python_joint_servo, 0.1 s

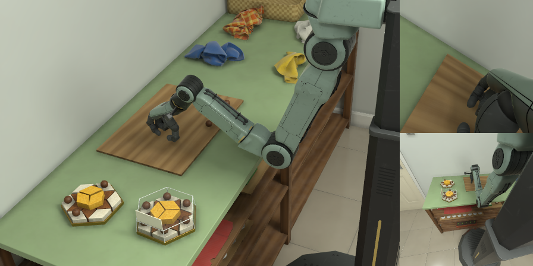R joints -1 14 112 -9 -90 12, 639 -7 852, 1 1 -100, 97 -25 1, 18, tips 23 30 129, 23 82 130, 8 52 89, -13 49 79. Torso joints 582. Base. Camera -228 1336 1996, 39 -72 -58, -90 -42 -8
arm.servo_j([-0.009, 0.243, 1.956, -0.152, -1.564, 0.215])
arm.gripper.move(0.018)
arm.move_thumb(0.023, 0.030, 0.129)
arm.move_index(0.023, 0.082, 0.130)
arm.move_middle(0.008, 0.052, 0.089)
arm.move_ring(-0.013, 0.049, 0.079)
torso.move(0.582)
base.move(0.000, 0.000, 0.000)

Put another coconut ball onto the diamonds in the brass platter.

arm.servo_j([0.086, 0.213, 2.000, -0.123, -1.578, 0.159])
arm.gripper.move(0.019)
arm.move_index(0.022, 0.083, 0.130)
